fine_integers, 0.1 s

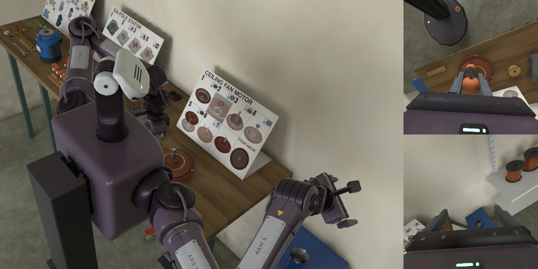R 464 -462 426, 81 -9 -57, -34 -88 -33, 110. L 340 193 211, 3 -1 -100, 41 91 0, 31. Base. Camera -334 -700 1266, 53 52 -67, 75 -65 9
46421,-46151,42613,-25739,7056,-13735,11000,34043,19336,21142,6534,30378,-52,3148,0,0,0

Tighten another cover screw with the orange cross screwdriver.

46432,-46138,42604,-25748,7053,-13732,11000,34056,19367,20538,6567,30381,-70,2188,-1,15,1
